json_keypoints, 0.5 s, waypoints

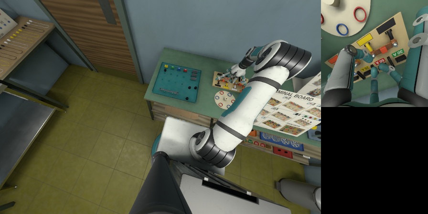R 678 -199 71, 0 0 -100, 100 7 0, 22, tips 0 -19 132, 113 -37 129, 11 15 132, -12 15 133, -112 -36 130. Base. Camera -3 201 818, 35 10 -93, 28 -96 0
{"arm": {"points": [677.3, -199.1, 190.6, 656.8, -200.7, 70.5, 698.7, -197.7, 70.7], "thumb": [0.0, -19.1, 132.1], "index": [112.6, -36.5, 129.3], "middle": [10.9, 15.4, 132.3], "ring": [-11.7, 15.2, 132.9], "little": [-111.6, -36.2, 130.4]}, "base": [0.0, 0.0, 0.000]}

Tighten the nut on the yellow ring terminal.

{"arm": {"points": [677.9, -203.6, 188.9, 656.7, -206.1, 69.0, 698.7, -201.4, 68.9], "thumb": [0.0, -19.0, 132.1], "index": [112.5, -36.5, 129.2], "middle": [11.4, 15.2, 132.3], "ring": [-11.5, 15.1, 132.8], "little": [-113.3, -36.5, 128.7]}, "base": [0.0, 0.1, 0.000]}
